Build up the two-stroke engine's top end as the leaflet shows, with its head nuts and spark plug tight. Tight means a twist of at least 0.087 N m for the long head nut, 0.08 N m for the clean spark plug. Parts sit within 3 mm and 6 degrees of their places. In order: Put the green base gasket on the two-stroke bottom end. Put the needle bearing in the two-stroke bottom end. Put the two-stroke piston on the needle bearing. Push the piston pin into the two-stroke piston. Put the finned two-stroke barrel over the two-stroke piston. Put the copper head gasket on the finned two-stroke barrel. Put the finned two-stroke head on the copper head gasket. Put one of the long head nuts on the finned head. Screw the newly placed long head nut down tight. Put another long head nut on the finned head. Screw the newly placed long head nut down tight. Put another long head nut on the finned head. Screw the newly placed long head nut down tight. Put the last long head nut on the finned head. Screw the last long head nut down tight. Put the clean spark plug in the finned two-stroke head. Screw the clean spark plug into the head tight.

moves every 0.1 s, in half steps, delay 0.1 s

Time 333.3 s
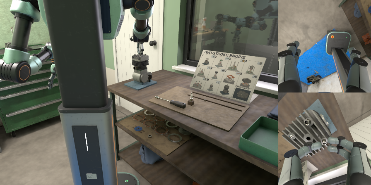C523 R502577617500600501460499592013t500484629i512515631m488514630e500529532 L379603518500600500600500498126t500575645i512426647m488426647e365556435

R493454520515378494500
R492454519516380495500
R493452518516380495500
R493452518516378495500
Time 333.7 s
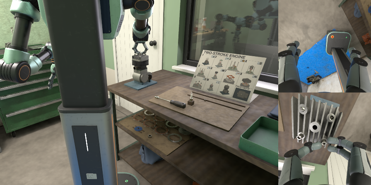C523 R501577617500600500404500527013t500484629i512515631m488514630e499528532 L379603518500600500600500498126t500575645i512426647m488426647e365556435

R492452516516380495500
R491454514516378495500
R492454513516376495500
R494454512516378495500
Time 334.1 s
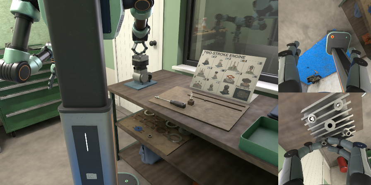C523 R500577617500600500418500443013t500484629i512515631m488514630e499528532 L379603518500600500600500498126t500575645i512426647m488426647e365556435

R494456509516382495500
R496456508516398495500t500505500i500495500m500496500
R498456511516440498500
R498456514514480499500i500495500m500495500
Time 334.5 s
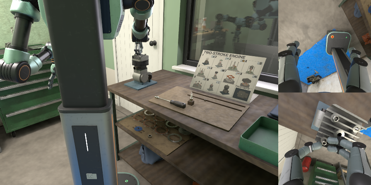C523 R499577616500600500473500404007t500488629i512512631m488512630e498529531 L379603518500600500600500498126t500575645i512426647m488426647e365556435

R498458514t500498500i500498500m500495500
Ri500500499m500496500
Rt500498500m500495500
Rt500504498i500496498m500498499
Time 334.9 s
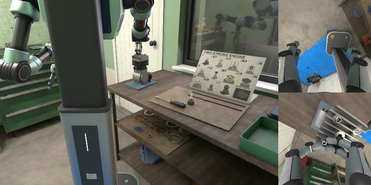C523 R499577616500600500474500403006t500486629i512511630m488506630e498529532 L379603518500600500600500498126t500575645i512426647m488426647e365556435

Rt500509496i500492497m500496497
Rt500512493i500490495m500494495
Rt500507496i500492497m500497498
Rt500508495i500490495m500497499
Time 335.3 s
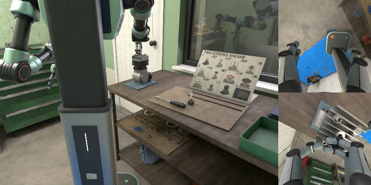C523 R499577616500600500474500403000t500489629i512511631m488501627e498529532 L379603518500600500600500498126t500575645i512426647m488426647e365556435

Rt500509495i500489495
Rm500498500
Rt500510494i500488494
Rt500511494i500487494m500498499
R498458514516514501500t500511493i500486493m500497499
R499456516517558502500t500512492m500497498
R501456517517598502500t500513491i500484491m500496497
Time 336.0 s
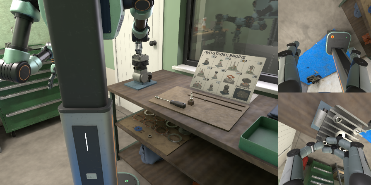C523 R499577617500600500470500405000t500490630i512511631m488500627e498528532 L379603518500600500600500498126t500575645i512426647m488426647e365556435

R502454519516616505500t500514490i500484491m500495497
R502454519516618505500t500516488i500482489m500494496
R503454518516620505500t500518487i500481488m500493495
R502454516515620504500m500493495
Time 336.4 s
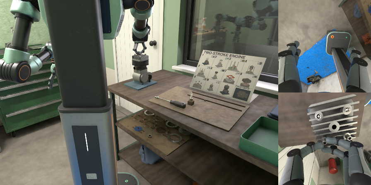C523 R500577618500600500407500462000t500490629i512511631m488499627e499528532 L379603518500600500600500498126t500575645i512426647m488426647e365556435

R501454514515620504500t500518486i500479487m500492494
R502454513518620504500
R501454512518620504500
R500456510516620505500
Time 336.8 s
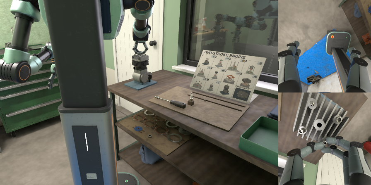C523 R502577617500600500407500536000t500490630i512511632m488498627e500528532 L379603518500600500600500498126t500575645i512426647m488426647e365556435

R500456510515620504500
R497458510515620504500
R496458508515620504500
R496460508515618504500
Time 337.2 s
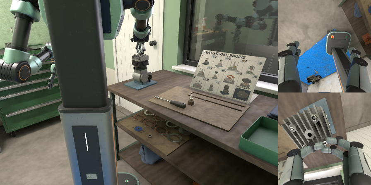C523 R502577616500600500477500597000t500490630i512511632m488498627e500529531 L379603518500600500600500498126t500575645i512426647m488426647e365556435

R494462509515620504500
R493462508515620504500
R492464509514620505500
R493464510512612503500
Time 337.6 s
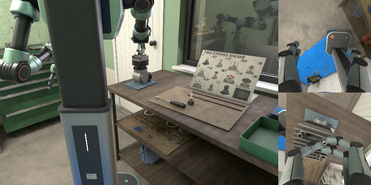C523 R502577615500600501560499580000t500490630i512511632m488498627e500531530 L379603518500600500600500498126t500575645i512426647m488426647e365557435

R493464510514590502500
R494464512514568502500
R494464512514558502500
R496464511513556500500
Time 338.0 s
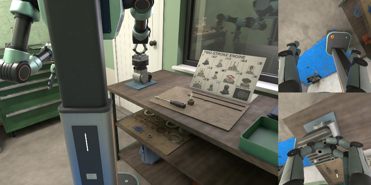C523 R501577614500600501595500531000t500490630i512511632m488498627e499531530 L379603518500600500600500498126t500575645i512426647m488426647e365557435

R496466511513556500500
R497466512511556502500
R497464512512556503500
R497464512514556502500
